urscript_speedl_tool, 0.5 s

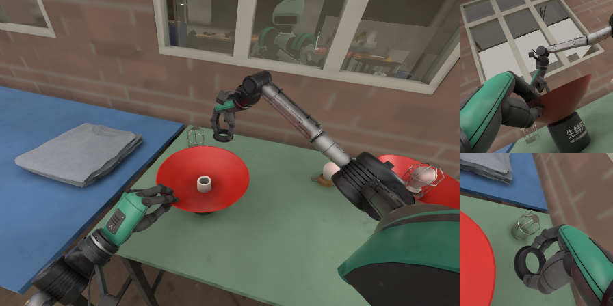R 6 328 559, 1 100 1, -66 0 75, 49, tips 14 14 124, 24 77 125, 5 79 125, -10 43 56, -22 42 51. L -108 372 290, 60 38 70, -17 92 -35, 0, tips 14 -43 123, 24 -51 125, 5 -54 124, -10 -43 56, -22 -42 51. Base. Head -32 28. Camera 487, 5 60 80, 100 -9 0

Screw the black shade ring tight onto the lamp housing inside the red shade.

speedl(in_tool([0.122, -0.090, -0.028, -0.02, 0.00, -1.07]), a=5) # right
rq_move(164) # right
set_thumb([0.002, 0.000, 0.000]) # right
set_index([0.000, 0.000, 0.000]) # right
set_middle([0.000, 0.000, 0.000]) # right
set_ring([0.000, 0.000, 0.000]) # right
set_little([0.000, 0.000, 0.000]) # right
speedl(in_tool([0.000, 0.000, 0.000, 0.00, 0.00, 0.00]), a=5) # left
rq_move(255) # left
set_thumb([0.000, 0.000, 0.000]) # left
set_index([0.000, 0.000, 0.000]) # left
set_middle([0.000, 0.000, 0.000]) # left
set_ring([0.000, 0.000, 0.000]) # left
set_little([0.000, 0.000, 0.000]) # left
set_base([0.000, 0.000, 0.000])
set_head([0.00, 0.00])
